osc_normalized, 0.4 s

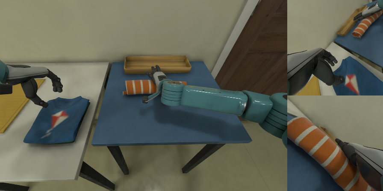R 665 -53 0, 39 4 -92, 92 9 39, 31, tips 58 102 74, 27 144 97, 4 153 102. L 486 303 129, -1 0 -100, -99 14 1, 49, tips 15 -15 124, 21 -79 125, 4 -79 125. Base. Head 1 48. Camera 228 2 423, 67 1 -74, 2 -100 0

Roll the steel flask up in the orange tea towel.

[-0.030, 0.004, 0.054, -0.005, -0.012, -0.001, 0.37, -0.013, 0.004, 0.001, 0.000, 0.000, 0.000, 0.000, 0.000, 0.000, 0.000, 0.000, 0.000, 0.000, 0.000, 0.000, -0.03, 0.000, 0.000, 0.000, 0.000, 0.000, 0.000, 0.000, 0.000, 0.000, 0.000, 0.000, 0.000, 0.000, 0.000]
